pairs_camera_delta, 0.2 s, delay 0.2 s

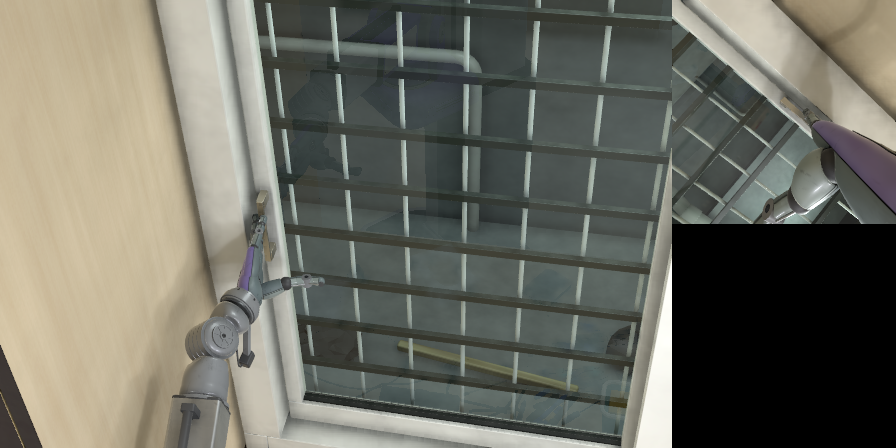R -55 62 1878, 91 -33 26, -41 -60 69, 93, tips 15 -10 122, 28 150 76, 4 160 80, -19 151 77, -38 121 81. Camera 2628, -7 -73 -68

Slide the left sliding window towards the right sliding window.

position x=+85 y=+20 z=-30 rotation rx=+1.0 ry=+8.6 rz=+8.2 thumb thumb_x=+0 thumb_y=+0 thumb_z=+0 index index_x=+2 index_y=-10 index_z=+16 middle middle_x=+0 middle_y=-11 middle_z=+17 ring ring_x=-1 ring_y=-11 ring_z=+16 little little_x=+0 little_y=+0 little_z=+0
